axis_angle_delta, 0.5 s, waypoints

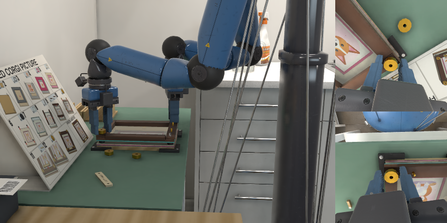R 258 -78 59, 0 -1 -100, -16 99 -1, 33. L 461 80 60, 0 0 -100, 75 67 0, 33. Base. Camera 176 1348 418, 7 -97 -23, -100 -7 0

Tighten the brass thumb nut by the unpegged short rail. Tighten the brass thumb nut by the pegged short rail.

right position: 0.0 0.0 0.1; rotation: 0.00 0.00 1.00 10.4; gripper: 1.3
left position: 0.0 0.0 0.0; rotation: 0.00 -0.02 1.00 10.4; gripper: 1.3
base: 0.0 0.0 0.0
